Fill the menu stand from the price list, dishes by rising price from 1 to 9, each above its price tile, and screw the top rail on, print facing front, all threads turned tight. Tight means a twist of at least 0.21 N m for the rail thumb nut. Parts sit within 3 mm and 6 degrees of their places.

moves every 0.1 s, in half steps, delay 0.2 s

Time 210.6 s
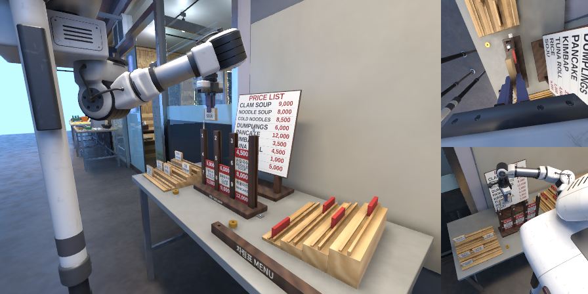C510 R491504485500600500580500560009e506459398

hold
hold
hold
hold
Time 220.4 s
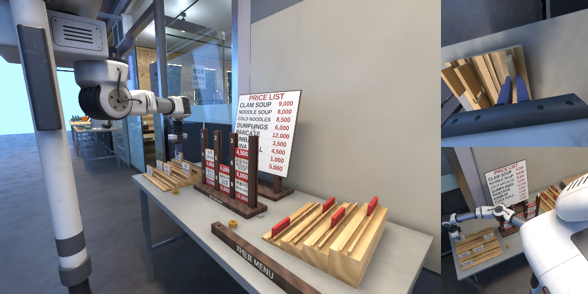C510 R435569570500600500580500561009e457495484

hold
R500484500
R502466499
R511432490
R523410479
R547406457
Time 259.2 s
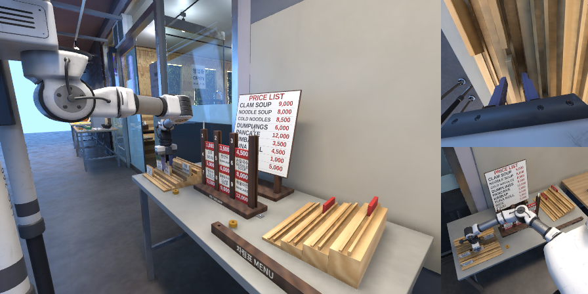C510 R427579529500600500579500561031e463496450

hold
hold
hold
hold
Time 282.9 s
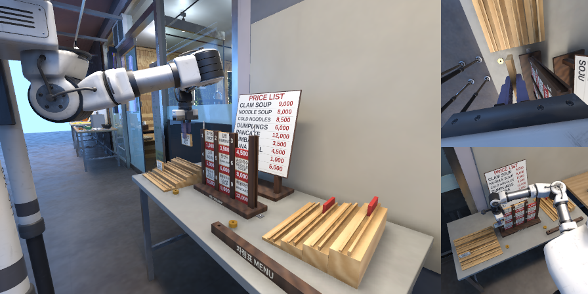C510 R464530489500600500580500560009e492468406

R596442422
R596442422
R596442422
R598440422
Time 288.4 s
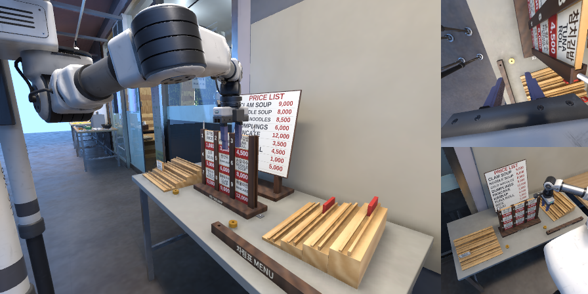C510 R509531415500600500580500560044e482476329

R497610417
R506608423
R510600432
R511574451
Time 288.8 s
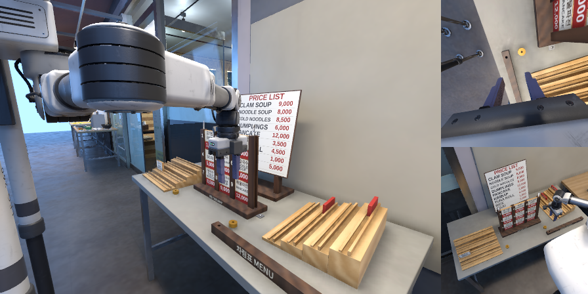C510 R506553397500600500580500560044e472487314

R509548469
R505522487
hold
hold
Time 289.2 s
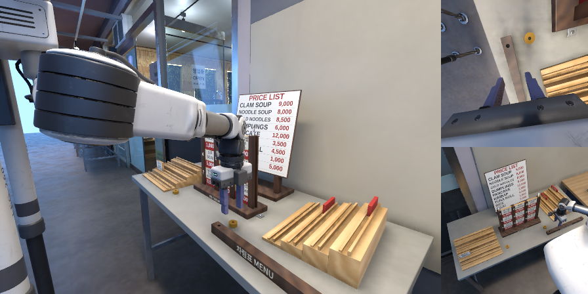C510 R508569387500600500580500560044e466494309

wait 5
R502500500
hold
hold
hold
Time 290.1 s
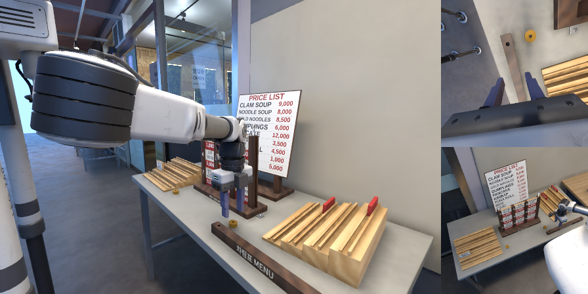C510 R509570386500600500580500560044e466494309

R506506491
R516516477
R531532454
R544546434e477524484
R553560422e478530487
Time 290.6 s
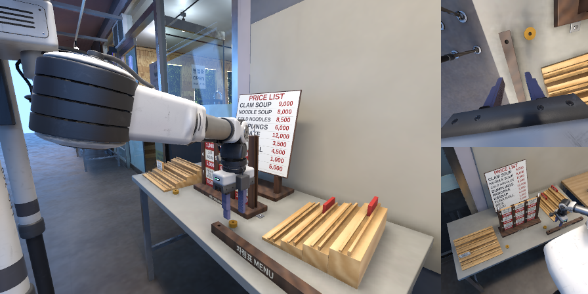C510 R510571385500600500580500560044e465495308

R553566422e483532492
R540570444e494534501
R522568468
R507558489
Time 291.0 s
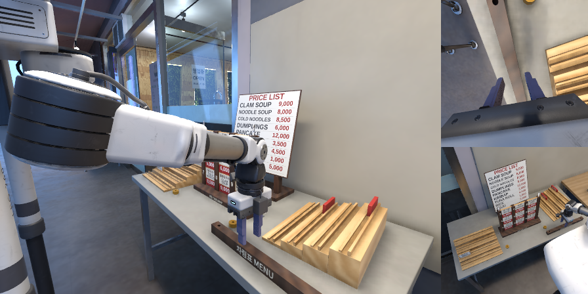C510 R519581373500600500580500560044e461500306

R502542499
R500522500
R500508502
hold
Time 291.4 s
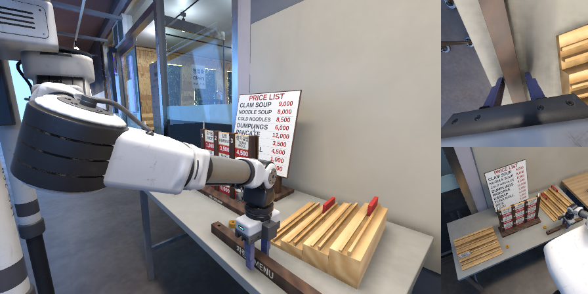C510 R523594367500600500580500560044e461506307

hold
R500506500500500500460
R500504500500500498460
R500504500500500498460
R500506502500500498460
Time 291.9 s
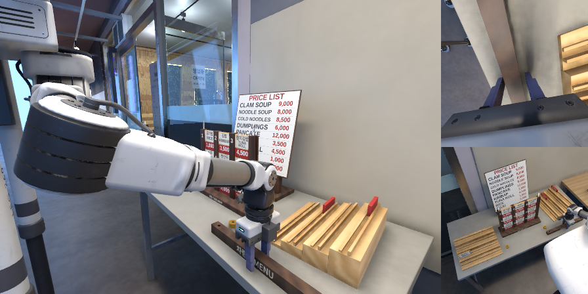C510 R523595367499600500580500560044e462506307

R503506505500500500472
hold
hold
hold
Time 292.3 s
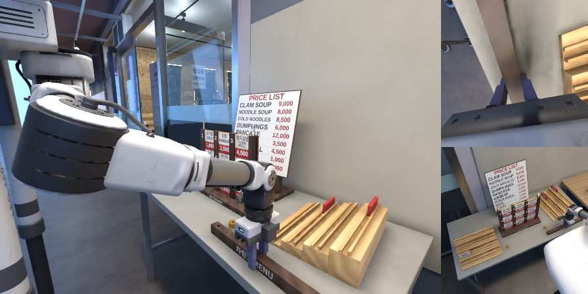C510 R523595367500600500580501560028e462506307

R500490502
R499470506
R494440527
R484418552
R474408578e525464514
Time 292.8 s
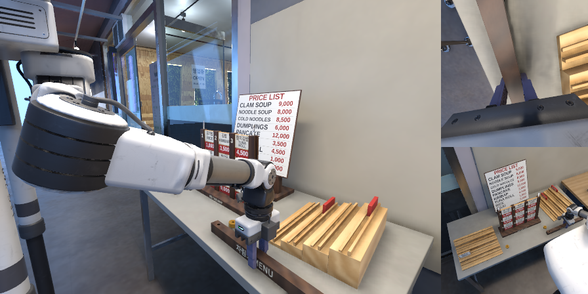C510 R523593367500600500580500560028e462505307

R470408592
R466410601
R466412601
R466412601
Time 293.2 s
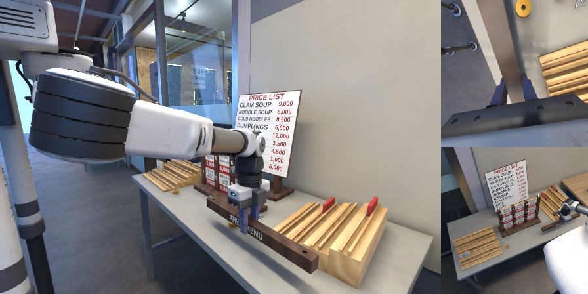C510 R518575380500600500580500560028e466497309

R468412601502500500500
R468410601
R466410601e551468563
R466410601e550464569
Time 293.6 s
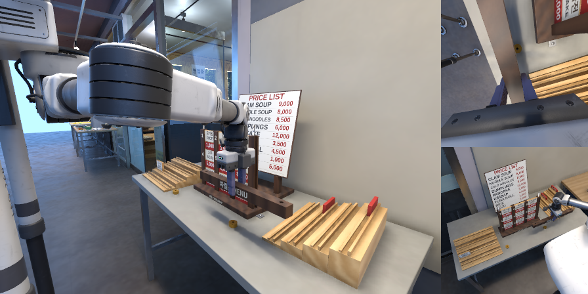C510 R511558400500600500580500560028e476489318

R468412601
R468412601
R468410601
R466410601502498500500
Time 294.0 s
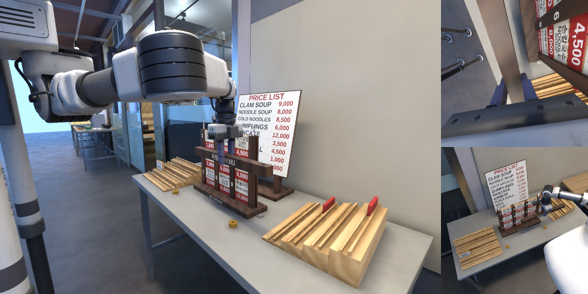C510 R505540420500600500580500560028e486481332

R467412599
R468416595
R472424586
R479442565
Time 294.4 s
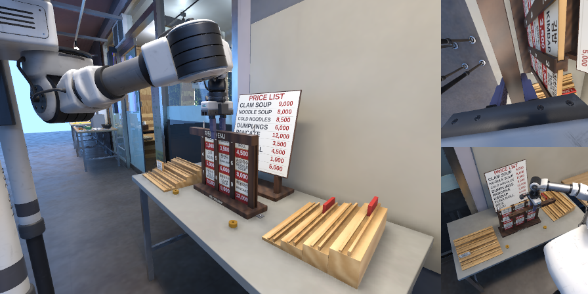C510 R498522440500600500580500560028e492471351

R486462542
R494482519
hold
hold
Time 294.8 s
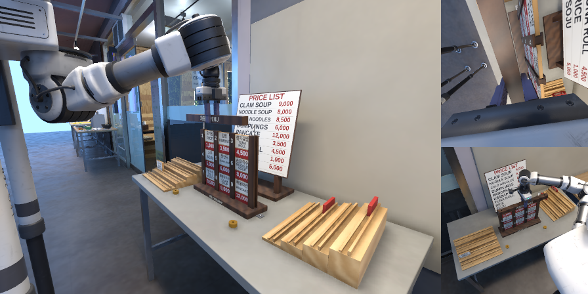C510 R493510454500600500580500560028e494464365

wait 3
R500500498
hold
hold
R500500500
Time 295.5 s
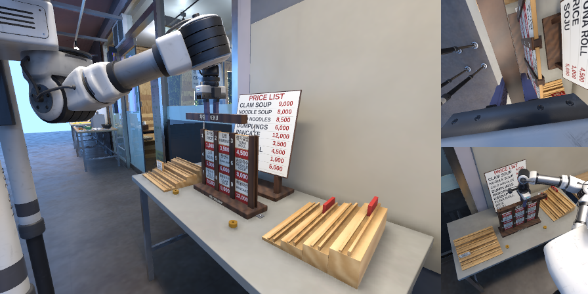C510 R493509455500600500580500560028e494463366

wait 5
R509498506
R519498515
R533498524
R542498530
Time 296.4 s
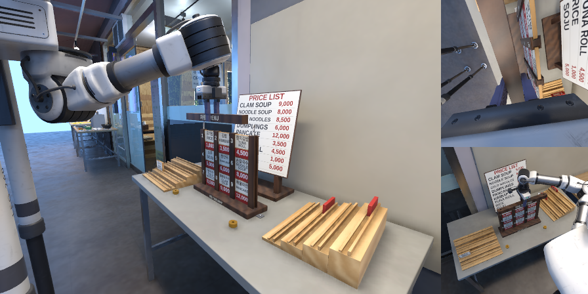C510 R494509455500600500580500560028e494464366

R548496534
R545496535
R533502526
R521510515
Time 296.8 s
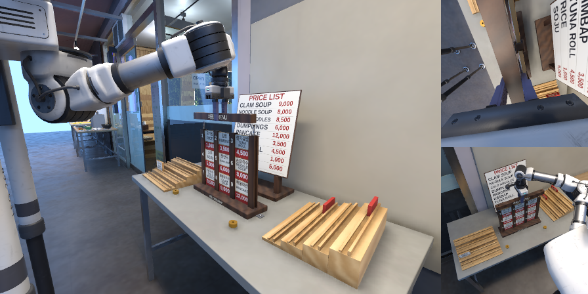C510 R502509461499600500580501560028e495464372

R509510506
R503510503
R500510500
R500510500
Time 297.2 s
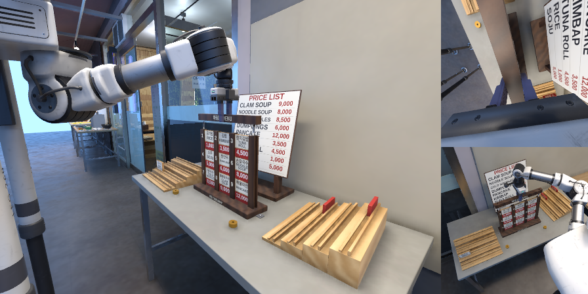C510 R506511465500600500580500560028e495465376

R500508500
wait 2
R500506498
R503504497
hold
R502504499
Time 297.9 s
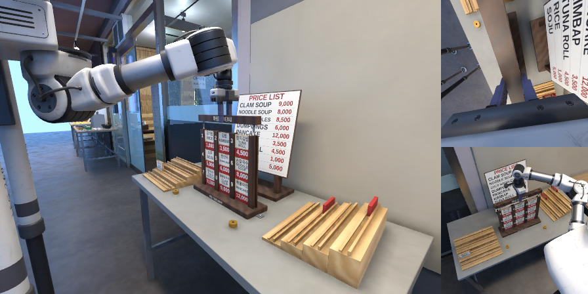C510 R506512465500600500580500560028e495465376

R500500502502500500500
R499498504
R499498504
R499498504
